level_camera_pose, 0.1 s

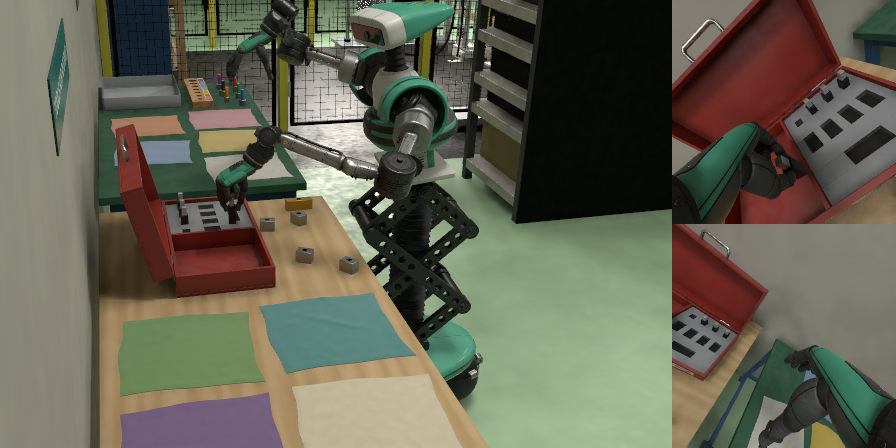R -238 576 2330, 0 100 0, -98 0 -19, 96, tips 15 -12 123, 21 106 124, 4 106 125, -13 107 122, -28 104 102. L -255 824 1933, 0 100 1, 98 0 19, 6, tips 15 -32 125, 16 -62 126, 7 -45 63, -10 -43 56, -22 -42 51. Base. Camera 951, 1 41 91, 100 -2 0
R441644833500600500402500481096t500500500i500500500m500500500r500500500l500500500 L436706733500600501598500519006t500500500i500500500m500500500r500500500l500500500 B500500500

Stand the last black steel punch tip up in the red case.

L425706735499600500598500521000t501487496i502514496
